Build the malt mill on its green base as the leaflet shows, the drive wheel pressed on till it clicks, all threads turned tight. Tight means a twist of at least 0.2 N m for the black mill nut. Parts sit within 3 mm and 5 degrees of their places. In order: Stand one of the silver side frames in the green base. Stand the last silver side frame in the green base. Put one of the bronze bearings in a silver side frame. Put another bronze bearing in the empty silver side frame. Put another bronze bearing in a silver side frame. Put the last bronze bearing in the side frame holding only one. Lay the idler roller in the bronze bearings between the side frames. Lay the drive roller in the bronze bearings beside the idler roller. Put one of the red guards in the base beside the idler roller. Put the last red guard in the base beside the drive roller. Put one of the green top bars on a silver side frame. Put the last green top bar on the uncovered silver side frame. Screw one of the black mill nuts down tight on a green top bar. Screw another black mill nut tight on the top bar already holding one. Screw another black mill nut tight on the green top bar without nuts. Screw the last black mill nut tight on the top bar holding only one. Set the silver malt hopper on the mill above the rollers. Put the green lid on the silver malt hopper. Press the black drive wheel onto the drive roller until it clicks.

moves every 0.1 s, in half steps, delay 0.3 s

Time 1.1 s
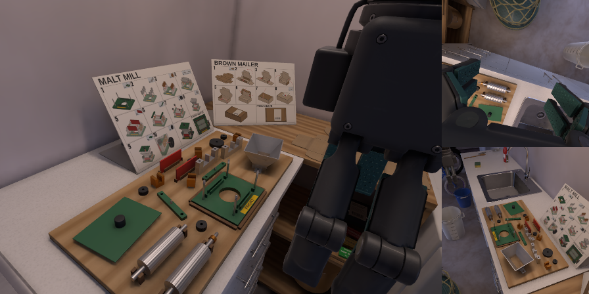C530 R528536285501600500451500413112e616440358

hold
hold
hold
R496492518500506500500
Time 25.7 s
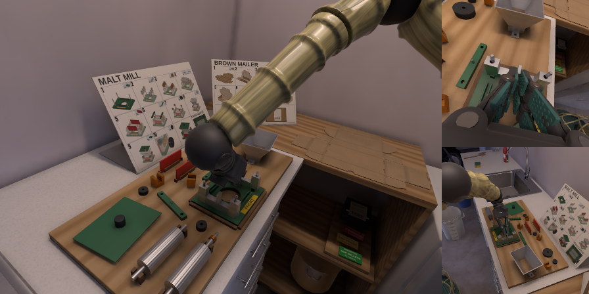C530 R520596378535571561586501449005e587484390

hold
hold
hold
R501490498
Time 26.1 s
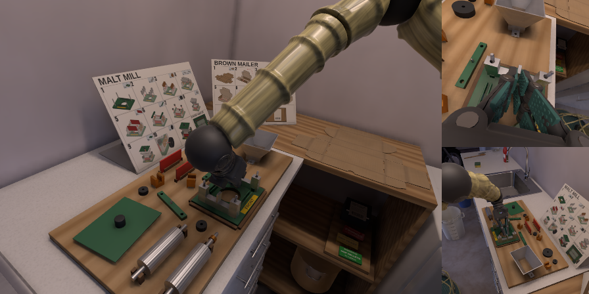C530 R520596378535571561586501449011e586484389

R501470498
R496454499496498502500e523480506
R484446500491492505500e535480517
R466458504479484511500e544492532
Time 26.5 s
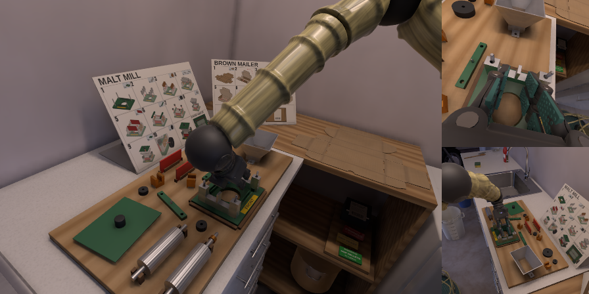C530 R520596378535571561586501449030e587483389

R444478507465472516500e549512551
R431498507455466518500e549536567
R427508509451464517500e543552569
R427512506449462513500e534566567
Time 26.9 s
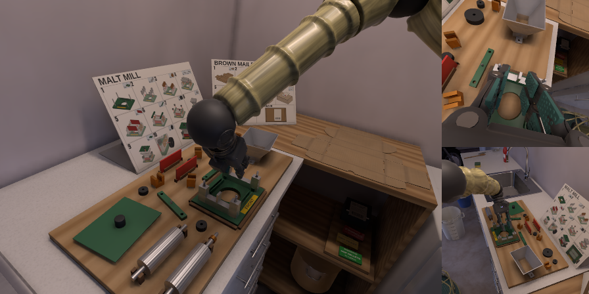C530 R517586378528577557589501454030e593480393

R429514506450464512500e522574560
R438516505455468508500e510574549
R449518503462474506500
R463516502472482503500
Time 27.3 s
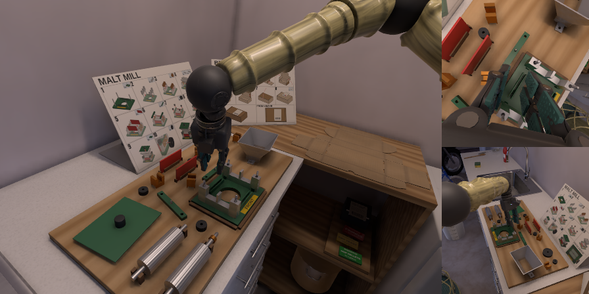C530 R502586379508595531598499479030e601490406

R477514500483488502500
R487512500492494501500
R494508498
hold
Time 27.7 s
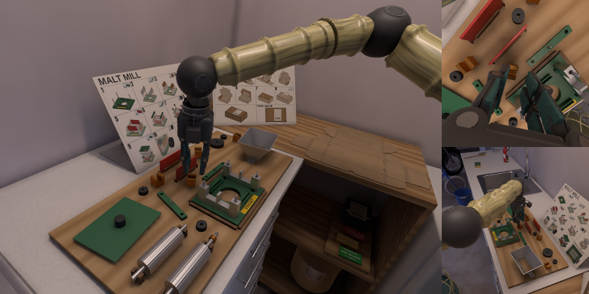C530 R491589380501600505600499498030e602503414

hold
hold
R502506501497498500500
R503512500
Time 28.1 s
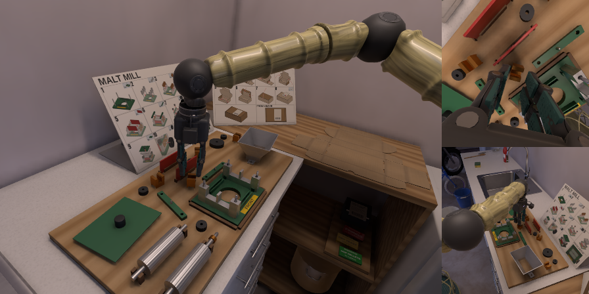C530 R489591380501600501600499500030e601505414

R503512500
hold
hold
hold
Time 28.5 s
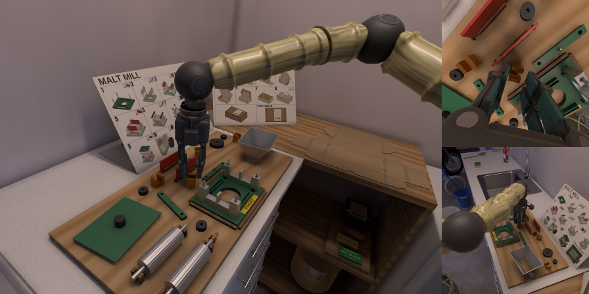C530 R489593380501600499600499501030e601506415

R500500500
hold
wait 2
R498518499
R498534499
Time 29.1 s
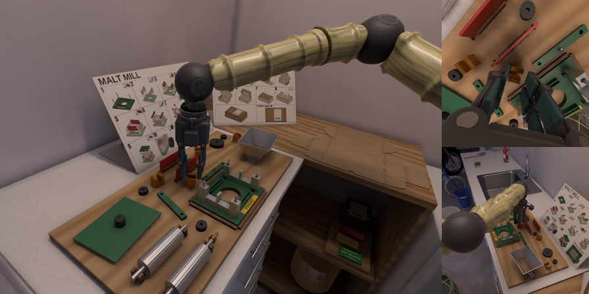C530 R489593380501600500600499501030e601506415

R498536499
R498524499e495516503
R501514498
R501506498
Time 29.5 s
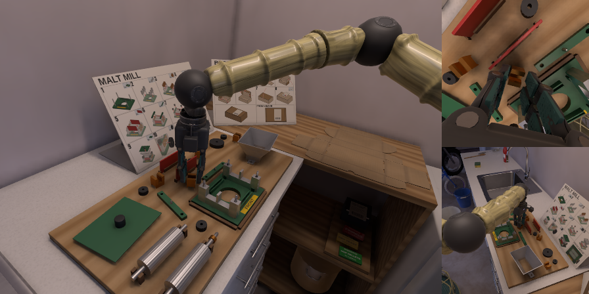C530 R489598380501600500600499501030e600508415

hold
hold
R500500500500498500470
R500500500
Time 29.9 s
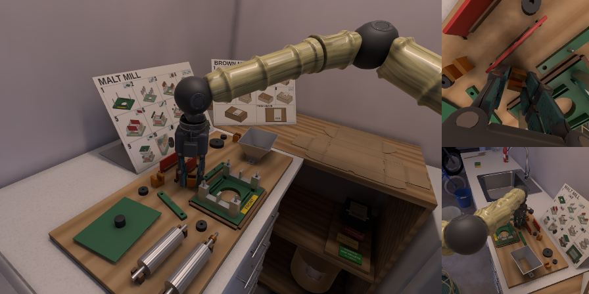C530 R489601380501600499600499501030e600510415

hold
hold
R503488500
R506468499500496500500
R522448502497480500500
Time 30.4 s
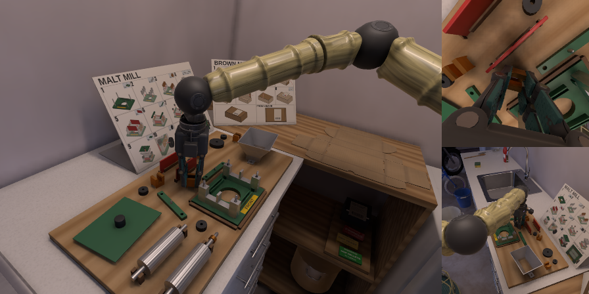C530 R489601380501600499600499502022e600510415

R543436506494460498500e550490524
R560438511491446498500e562496531
R566448513490440497500e562502531
R567458512491438495500e559504528
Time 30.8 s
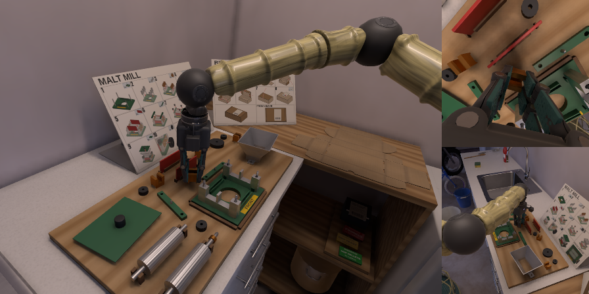C530 R491595380501600499600499508022e603507416

R565462511492438494500e551508525
R564470512494440495500
R564482512495442493500
R555500510495450493500
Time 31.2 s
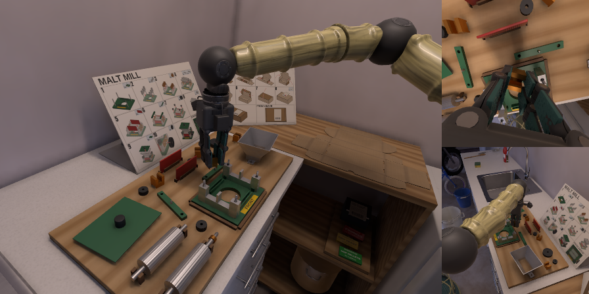C530 R504583383504600493587500549022e616507423

R538522507497462495500
R522532504498478496500
R509528502500490497500e501518506
R503516500
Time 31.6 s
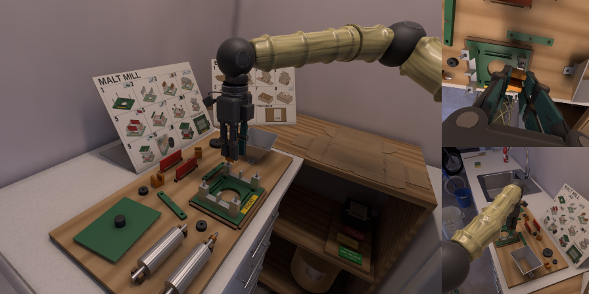C530 R518579386510599492560500580022e626508427

R501508498
R500502497
hold
hold
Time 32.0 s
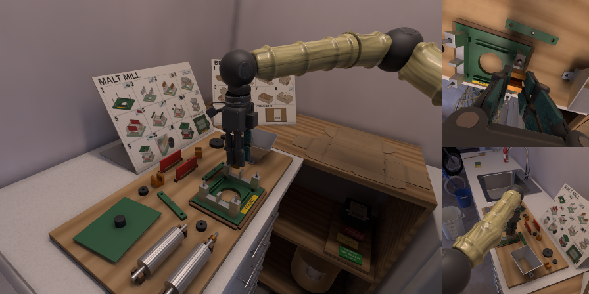C530 R521585387513599493551500586022e627512428

hold
R500504497
R501508496
R501508496
R500506497
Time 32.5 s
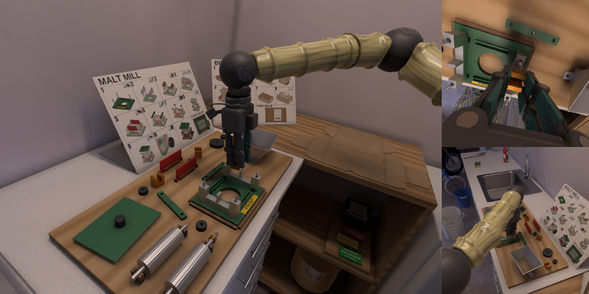C530 R521586387513599493552500586022e627512428

R497504500
R496504502
R497504500502498501500
R498506499503498505500
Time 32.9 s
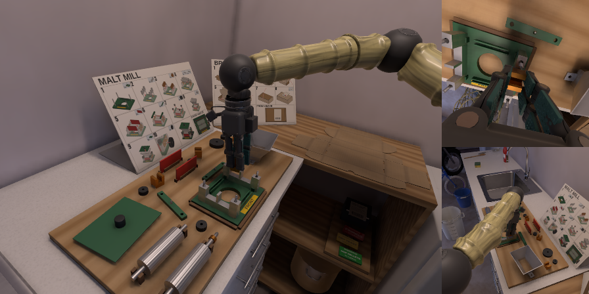C530 R521588386513599493552500586022e626512429

R501508498504500508500
R501508498507500511500
R501510498509500512500
R502512497506500512500
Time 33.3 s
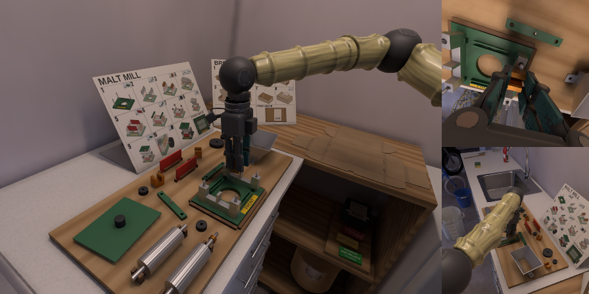C530 R520589386512599494551499586022e626513429

R501514498504500508500
R503514500503500505500
R501512498e503510505
R500508497
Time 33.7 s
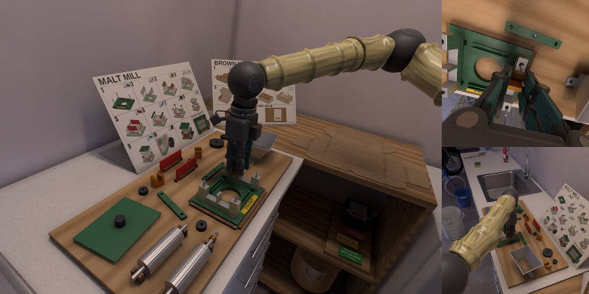C530 R521591386504600499551499586022e630513430

hold
R500500500
hold
hold
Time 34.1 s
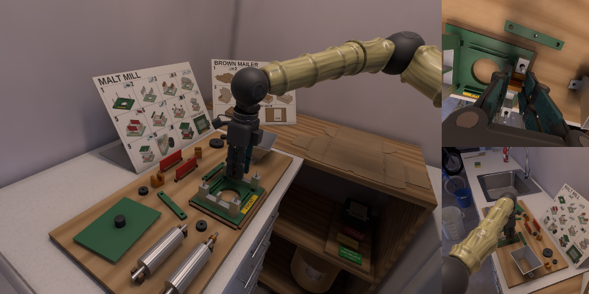C530 R521594386501600500551499586022e630514430

hold
R501502498500500500521
hold
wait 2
R498498499
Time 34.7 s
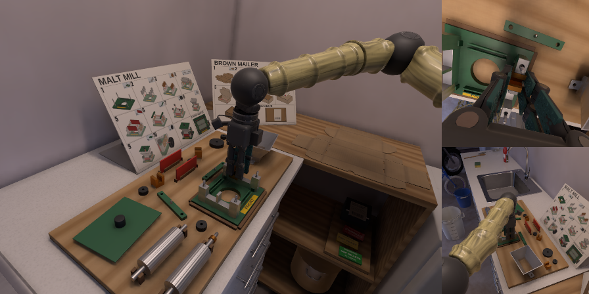C530 R521594386501600500551500586022e631514431

hold
R498488499
R500472500
R490456510500508500500
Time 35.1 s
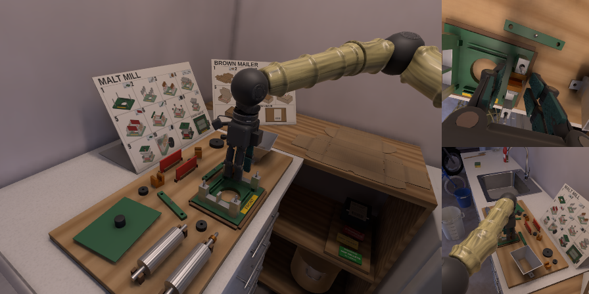C530 R521594386501600500551500586043e630514431

R473450532500524500500
R454464553500540500500e477490490
R439488569500550500500e465502490
R432508577502554501500e456506488
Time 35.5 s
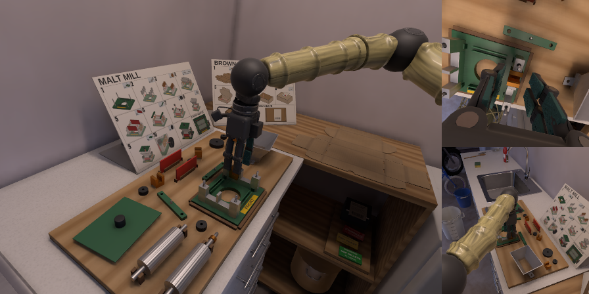C530 R520589387501600500553500585043e631512430

R431516578502556501500e450510486
R434520575502556501500e448512485
R436522572503554500500e448510482
R445520564503546500500e454512484
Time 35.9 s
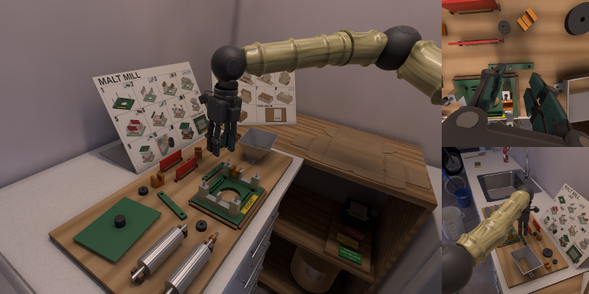C530 R506585402501600499581500558043e624511427

R459520546502534501500e463514489
R473518532503524502500e478512493
R485516519503514502500
R491512508502506501500
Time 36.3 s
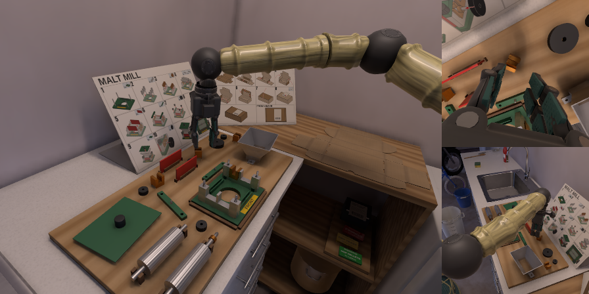C530 R494590417502600499597499525043e613514424

R496506502
hold
hold
hold
